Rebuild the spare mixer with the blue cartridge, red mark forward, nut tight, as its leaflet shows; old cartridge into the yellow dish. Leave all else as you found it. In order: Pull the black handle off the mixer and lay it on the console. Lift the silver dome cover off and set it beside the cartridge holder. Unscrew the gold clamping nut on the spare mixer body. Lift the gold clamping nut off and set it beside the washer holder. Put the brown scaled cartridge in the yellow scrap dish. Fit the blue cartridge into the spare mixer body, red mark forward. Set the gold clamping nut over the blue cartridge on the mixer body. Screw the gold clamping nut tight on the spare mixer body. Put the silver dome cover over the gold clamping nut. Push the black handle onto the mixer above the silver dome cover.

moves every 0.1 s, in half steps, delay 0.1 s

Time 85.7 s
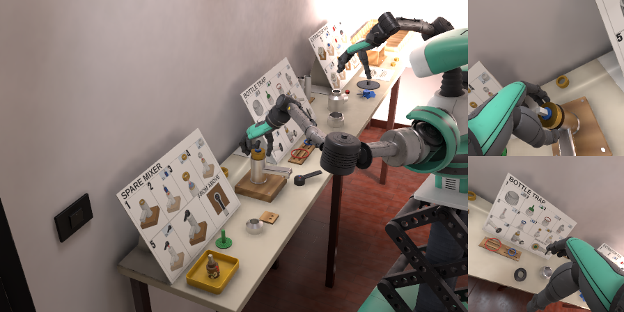C530 R606688701500600499422501563096t515488623i521606624m504606625r487607622l472604602e690664736 L515732641501600501600499492054t515488625i524419626m506419625r490460565l478461559e563679559

L503500501497384499500
L501500502497384499500e484482610
L503502501499384498500
L504500500499384498500t500497500i500503500m500503501e499492604
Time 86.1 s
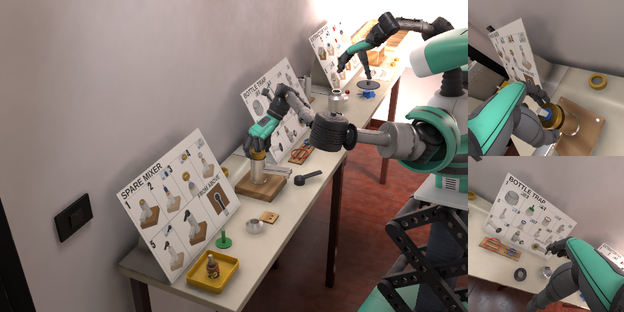C530 R606688701500600499422501563096t515488623i521606624m504606625r487607622l472604602e690664736 L515732641499600501566500575054t515488625i524419626m506419625r490460566l478461559e560675580

L504500500499384498500t500495500i500505500m500505501e508488600
L501498502499396498500i500505500m500505500e515486590
L501498502499436498500t500495500i500506500m500506500
L500496500500476500500t500501500i500506500m500506500
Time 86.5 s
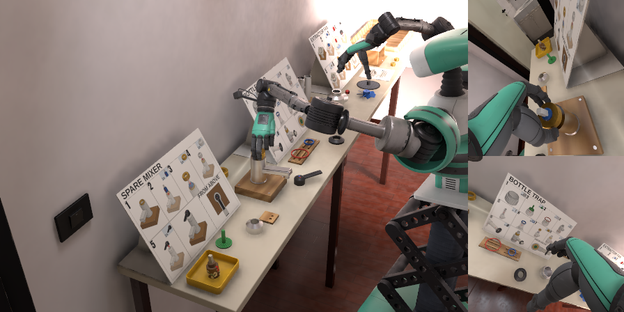C530 R606688701500600499422501563096t515488623i521606624m504606625r487607622l472604602e690665736 L516732641500600500505500600046t515484625i524423626m506424626r490460566l478461559e561674597

Lt500500499i500502500m500501500
Lt500494499i499504499m500502499
L500500500500512500500t501486498i499505498m500504498r500500497l501500498
L500500500500550500500t501483498i499507499m500506498
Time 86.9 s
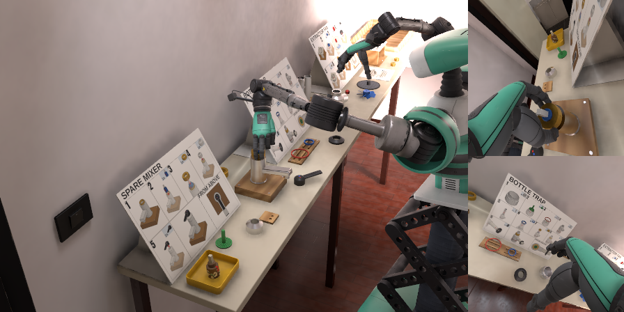C530 R606688701500600499422501563096t515488623i521606624m504606625r487607622l472604602e690665736 L516732641500600500502500600043t515484624i524425626m506426625r490460566l478461559e561674596

L499498498500590500500t501485498i499507499r500500497l501500497e499476435
L498498496500610500500i499509499m500507498r500500497
L498500496498614501500r500500497l500500498e505484405
L499500498498614501500r500500497l500500498
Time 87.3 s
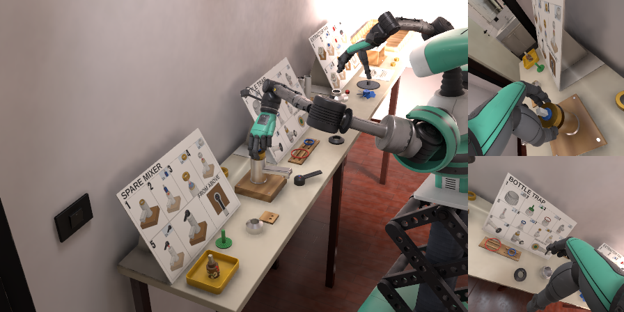C530 R606688701500600499422501563096t515488623i521606624m504606625r487607622l472604602e690664736 L515732641501600500561499580042t515482624i524425626m506426625r490460561l479460556e562670581

L500500500500616500500
L500500500500616500500t500485497r500499497l500499498
L499498498500614500500
L499498498500614500500l500499498
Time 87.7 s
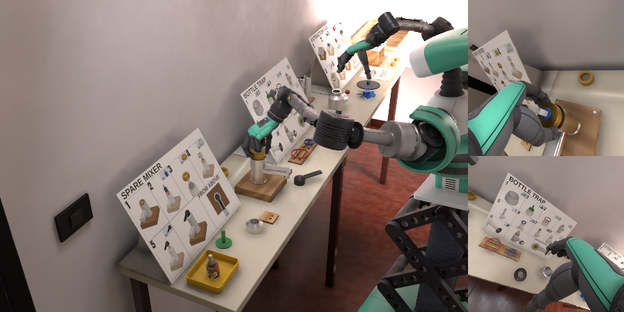C530 R606688701500600499422501563096t515488623i521606624m504606625r487607622l472604602e690665736 L515732641501600500600499509042t516482624i524425626m506426625r491459558l479460554e564675559

L499498498501612502500r499499498l500499498
L499498498501608502500
L499498498500602500500
L499498498502598499500t499486498r500498499e504514489
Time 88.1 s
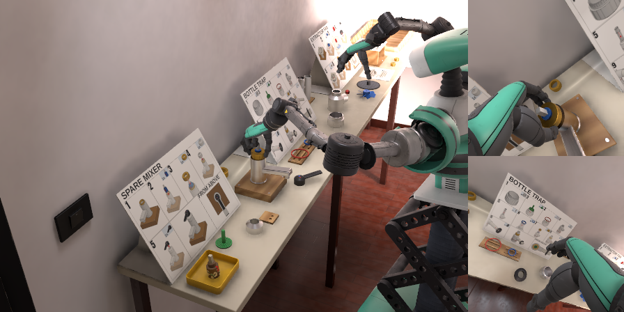C530 R606688701500600499422501563096t515488623i521606624m504606625r487607622l472604602e690665736 L515732641500600499576499435042t516482624i524424626m506426625r490458556l478459551e568683547

L499498498502596499500
L499498498500596500500
Re500500500 L499498498499602498500e473518547
L500500500499608498500
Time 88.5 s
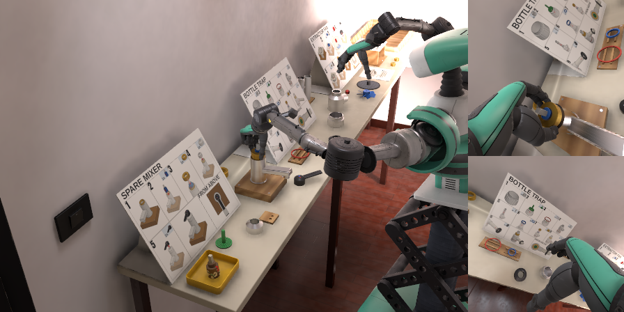C530 R606688701500600499422501563096t515488623i521606624m504606625r487607622l472604602e690665736 L515732641499600499517499401042t516481624i524424626m506425625r490457556l478459551e565685552

L500500500501612497500
L502500499499614498500t499493499i499507499m500505499
L503500501499616498500t500499500i500501500m500501500e474498626
L504500500498582496500t500501500i500499500m500499500
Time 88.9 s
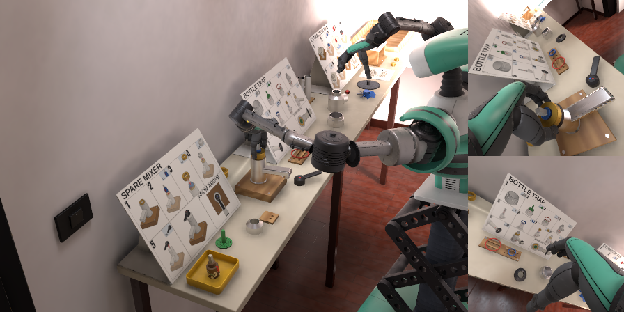C530 R606688701500600499422501563096t515488623i521606624m504606625r487607622l472604602e690664736 L515732641498600500441499419042t516481624i524423626m506425626r490457556l478459551e559686572

L502500499499498498500t500502500i500499500m500499500
L500500496499424498500t500502500i500498500m500498500
L499496494502390499500t500502500i500497500m500497500e526498383
L500496496502384499500t500504500i500495500m500495500r500502502l500501502
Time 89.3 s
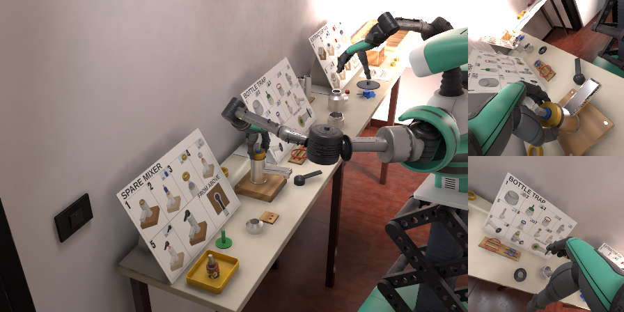C530 R606688701500600499422501563096t515488623i521606624m504606625r487607622l472604602e690664736 L515732641499600499459498409049t516484625i524420626m506421626r490457556l478459551e561686563

L502498499502388499500i500497499m500496499r500501504l501503503
L501498502504394498500i500499499r500502507l501502505
L502498504504398500500i500501500m500501500
L503498501503402501500t499500500i500502500r500500504l500500502e517494470
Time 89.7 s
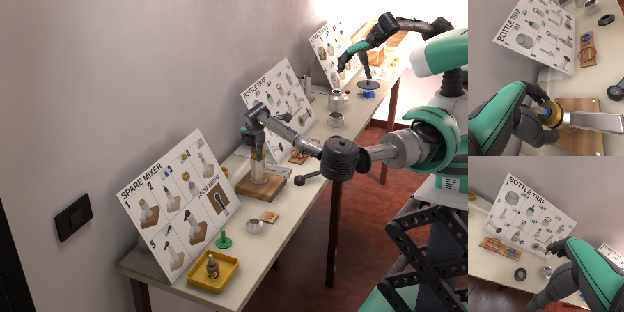C530 R606688701500600499422501563096t515488623i521606624m504606625r487607622l472604602e690664736 L515732641500600499526499403055t516487625i524417625m506417625r490459561l479461555e567687548

L503498501502404499500r500500502l500500502
L503498501502402499500r500500502
L501502502500398500500l500500502e489480529
L499500503500392500500r500500502
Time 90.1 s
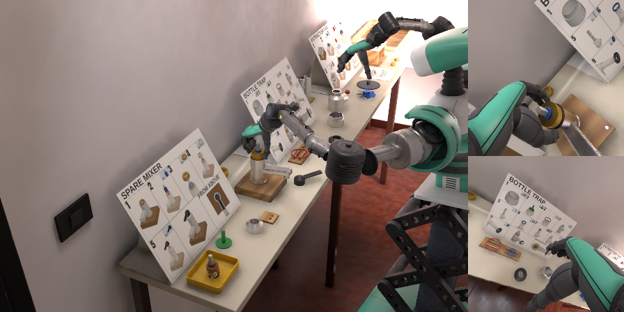C530 R606688701500600499422501563096t515488623i521606624m504606625r487607622l472604602e690664736 L515732641501600500582500443053t515487625i524419625m506419625r490459564l478461558e567684549

L501498502500386500500r500501501l500500501
L501498502497384499500r500501501e472464592
L502498499497384499500
L502498499497384499500e480474610
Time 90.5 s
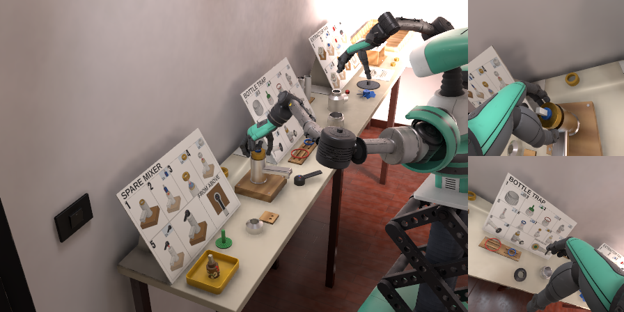C530 R606688701500600499422501563096t515488623i521606624m504606625r487607622l472604602e690664736 L515732641500600501596499529053t515487625i524419625m506419625r490460566l478461559e562678565

L502500499499384498500
L503502501499384498500e494490606
L503502501499384498500t500495500i500505500m500505500e502488605
L503498501499384498500e510486599
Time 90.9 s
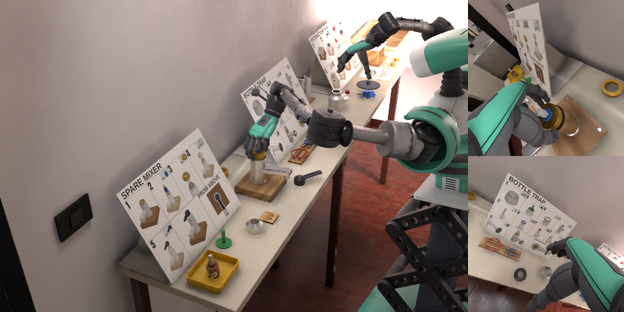C530 R606688701500600499422501563096t515488623i521606624m504606625r487607622l472604602e690665736 L515732641500600501552499585053t515487625i524419625m506419625r490460566l478461559e560675586

L503496501499406498500t500495500i500505500m500505500
L502496499500450500500t501501500i500505500m501505500
Li499500500m501505500
L499500498500498500500t501499500i499500500m500501500
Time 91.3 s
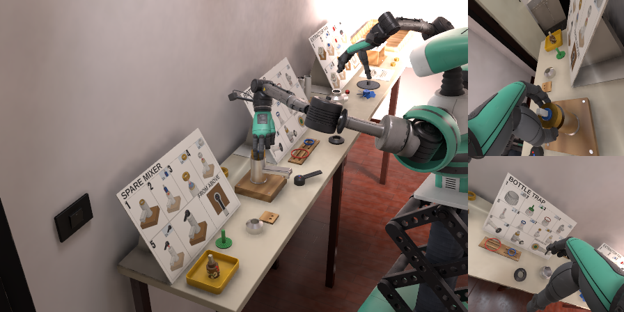C530 R606688701500600499422501563096t515488623i521606624m504606625r487607622l472604602e690664736 L516732641500600501501499600045t515486625i524425625m507426626r490460566l478461559e561675596

Re500502500 Lt501491499i499502500m500501499r500500499e502494505
Lt501485498i500506499m500503498r500500497l501499498
Lt501483497i500507499m500506498
Lr500500497l501499497
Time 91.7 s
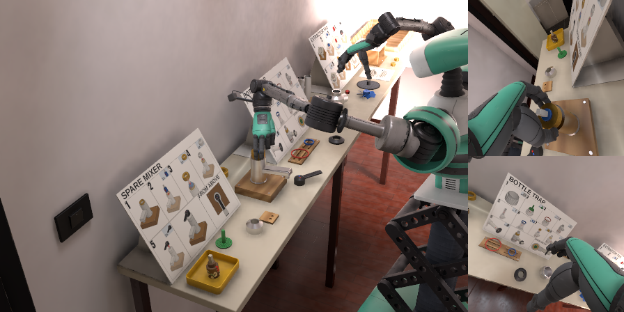C530 R606688701500600499422501563096t515488623i521606624m504606625r487607622l472604602e690664736 L516732641500600500501500600042t515483624i524425625m507426625r490460564l479461558e561675596

Li499508499m499508499r500500497
L501500497500506500500r500500497l500500498
L499500498500542500500r500500497l500500498
L499500498500584500500
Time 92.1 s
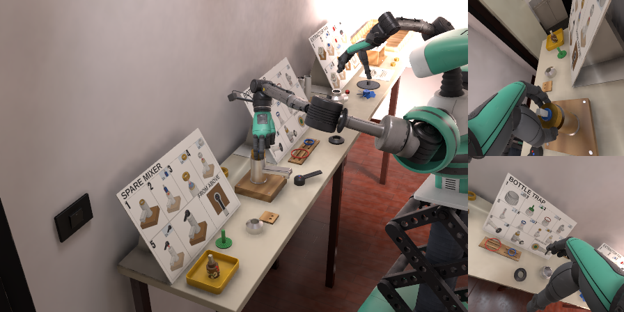C530 R606688701500600499422501563096t515488623i521606624m504606625r487607622l472604602e690664736 L516732641500600500512500599042t515483624i523426625m506427625r490460560l479460555e561674594

L499500498500608500500m500506498r500499497l500499498e500478419
L499500498500614500500
L500500500498614501500e508492402
L500500500498614501500r499499498l500499498
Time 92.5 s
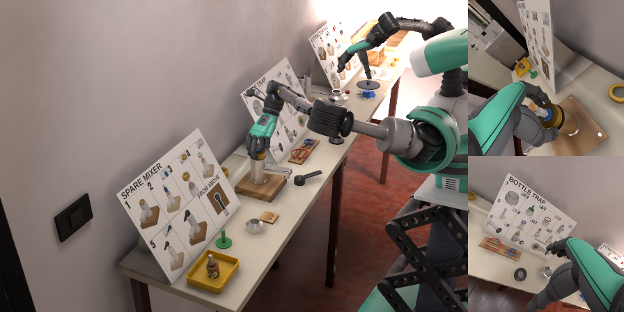C530 R606688701500600499422501563096t515488623i521606624m504606625r487607622l472604602e690664736 L515732641500600500573499568042t515483624i523426625m506427625r490459558l478459553e562671576

L500500500500614500500
L499500498500614500500e520532394
L499500498500614500500r500498499
L499500498500614500500
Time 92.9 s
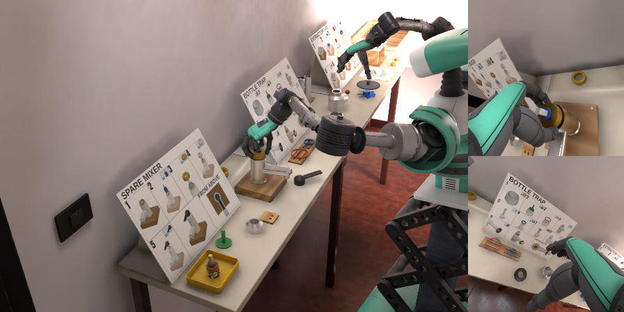C530 R606688701500600499422501563096t515488623i521606624m504606625r487607622l472604602e690664736 L515732641500600499599500483042t516482624i523425626m506427625r490458556l478458551e565677556

L499500498502608499500
L499498498502600499500t499486498i500509498e516524462
L499498498502596499500
L499498498500594500500
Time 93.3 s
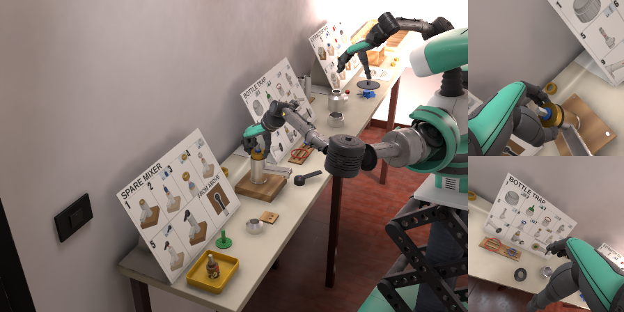C530 R606688701500600499422501563096t515488623i521606624m504606625r487607622l472604602e690664736 L515732641500600499567499426042t515482624i524424625m506426625r490457556l478458551e568682547

L499498498500594500500
Re500500500 L499498498499598498500e477518537
L499500498501604497500
L499500498501608497500
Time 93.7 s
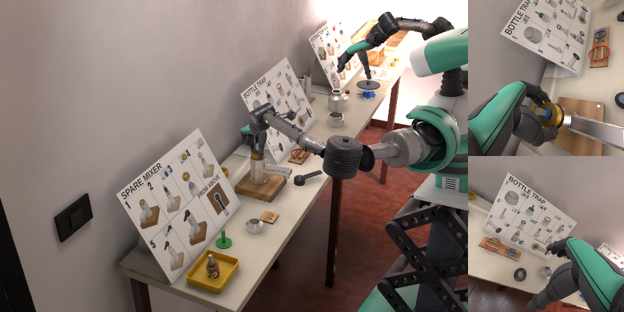C530 R606688701500600499422501563096t515488623i521606624m504606625r487607622l472604602e690664736 L515732641499600498504499400042t515481624i524424625m506425626r490457556l478458551e564685554

L502500499499612498500t499490498i499508499m500507498
L502500499499614498500t499496500i500503500m500503500
L503500501498606496500t500501500i500499500m500499500e480498625
L502500499498534496500t501501500
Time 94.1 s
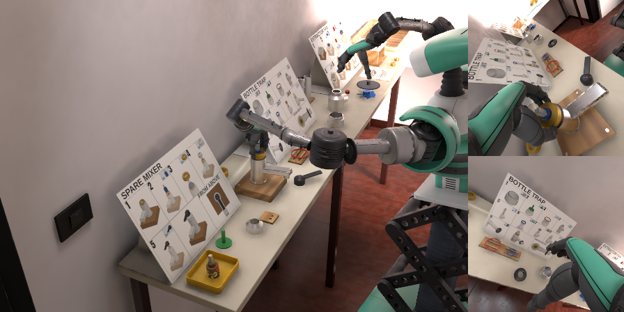C530 R606688701500600499422501563096t515488623i521606624m504606625r487607622l472604602e690664736 L515732641499600500431499427043t514482624i524423626m506425626r490457556l478458551e558686576

L501498497499448498500t501502500i500498500m500498500
L499498494500396500500t500502500i500497500
L499496494502384499500t500504500i500496500m500495500r500501501l500500501e531494385
L501496497502388499500i500497500m500496499r500502504l501502503
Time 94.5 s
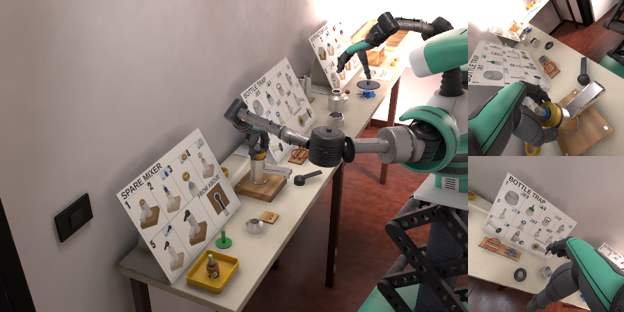C530 R606688701500600499422501563096t515488623i521606624m504606625r487607622l472604602e690664736 L515733641500600498461498408049t515484624i524420625m506421626r490457556l478458551e562686560

L501498502503392501500i499498500l501503504
L502500504503396501500m501500500r500501507l500501504
L501498502504402500500i500501500r500501505l500501502
L502498499502404499500r500501504l500500502
